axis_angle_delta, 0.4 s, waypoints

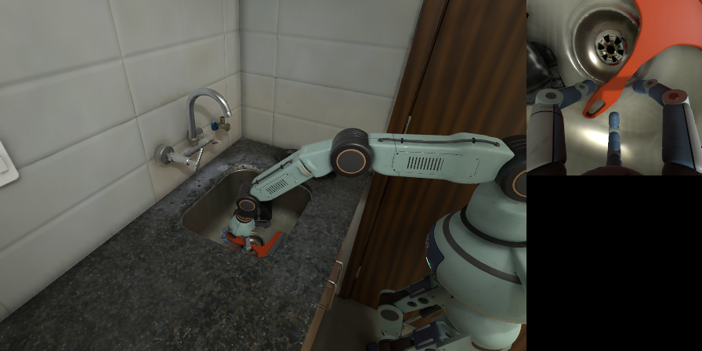R 684 20 654, 22 -8 -97, 13 99 -5, 61, tips 0 -39 147, 33 20 147, -33 19 146. Camera 370 712 1480, 25 -78 -57, -95 -32 2

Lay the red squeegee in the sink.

position: -0.3 0.1 4.8; rotation: 0.13 -0.99 0.01 1.1; thumb: 0.0 0.1 0.0; index: 0.0 0.0 0.0; middle: -0.1 0.1 0.0
